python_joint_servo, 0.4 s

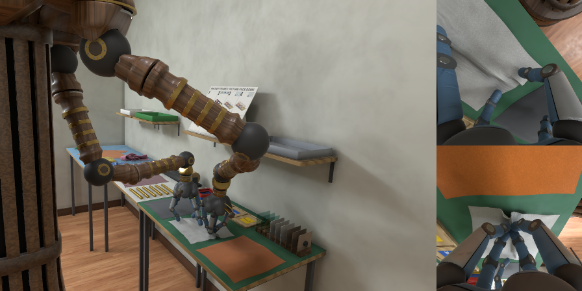R joints 44 64 -120 94 63 -54 -66, 592 -115 32, 3 20 -98, -61 78 14, 0, tips 0 -8 179, 15 3 177, 2 8 180, -10 2 178. L joints -75 23 79 91 -19 -95 -12, 583 79 24, 0 -5 -100, -99 13 0, 60, tips 0 40 179, 144 0 159, 0 -40 179, -143 0 160. Torso joints 461. Base. Camera -209 -1042 627, 65 74 -17, 76 -65 5
right.servo_j([0.765, 1.109, -2.089, 1.636, 1.099, -0.949, -1.146])
right.gripper.move(0.000)
right.move_thumb(0.000, -0.008, 0.179)
right.move_index(0.015, 0.003, 0.177)
right.move_middle(0.002, 0.008, 0.180)
right.move_ring(-0.010, 0.002, 0.178)
left.servo_j([-1.312, 0.396, 1.372, 1.587, -0.333, -1.666, -0.204])
left.gripper.move(0.060)
left.move_thumb(0.000, 0.040, 0.179)
left.move_index(0.144, 0.000, 0.159)
left.move_middle(0.000, -0.040, 0.179)
left.move_ring(-0.143, 0.000, 0.160)
torso.move(0.461)
base.move(0.000, 0.000, 0.000)

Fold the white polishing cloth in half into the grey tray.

right.move_thumb(0.000, 0.017, 0.162)
right.move_index(-0.017, 0.000, 0.155)
right.move_middle(0.000, -0.028, 0.151)
right.move_ring(0.024, 0.000, 0.153)
left.servo_j([-1.313, 0.394, 1.373, 1.579, -0.331, -1.658, -0.201])
left.move_index(0.146, 0.000, 0.158)
left.move_ring(-0.147, 0.000, 0.157)
